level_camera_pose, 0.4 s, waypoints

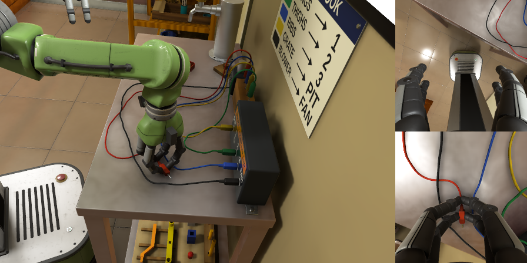R -32 524 455, 0 100 0, 83 0 56, 0, tips 18 -4 146, 18 5 147, -18 12 146, -18 -9 146. L -294 332 814, 0 100 0, 41 0 -91, 126, tips 18 74 147, 18 -74 147, -18 -74 147, -18 74 147. Base. Camera 539, 7 68 73, 99 -11 0
R492631364500600500583500556000t500500500i500500500m500500500r500500500 L427583453500600500541500409126t500500500i500500500m500500500r500500500 B500500500

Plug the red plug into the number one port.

R493623364500600500578500563000t500529480i500459468m500460474r500540471 L426583453500600500541500409126 B501500500
